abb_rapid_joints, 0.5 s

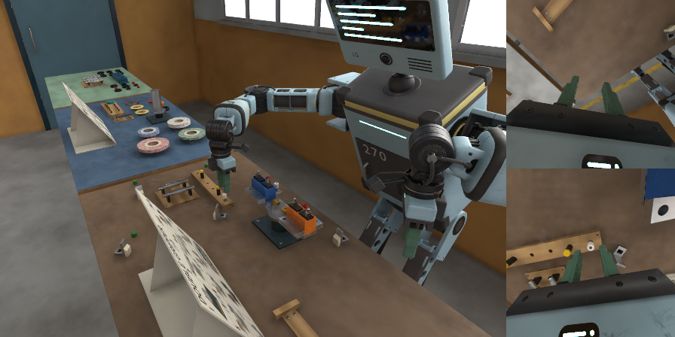R joints 112 54 -90 94 -92 88 -139, 531 -328 78, 0 1 -100, 1 100 1, 33. L joints 133 63 -90 114 104 -101 1, 434 318 228, 1 0 -100, -77 -63 -1, 44. Torso joints 426. Base. Camera 977 637 701, -45 -76 -47, -85 52 -3
T_ROB_R: MoveAbsJ [111.9,54.3,-90.1,94.5,-91.6,87.6,-139.5], vmax, fine, tool0;
T_ROB_R: g_MoveTo 32.5;
T_ROB_L: MoveAbsJ [133.3,63.4,-89.9,114.0,104.0,-101.5,1.3], vmax, fine, tool0;
T_ROB_L: g_MoveTo 43.7;
Set_torso [425.6];
Set_base [0.0,0.0,0.0];

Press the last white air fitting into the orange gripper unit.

T_ROB_R: MoveAbsJ [110.2,54.2,-90.6,94.6,-92.8,85.8,-139.2], vmax, fine, tool0;
T_ROB_L: MoveAbsJ [133.4,63.3,-89.9,114.0,104.0,-101.5,1.3], vmax, fine, tool0;
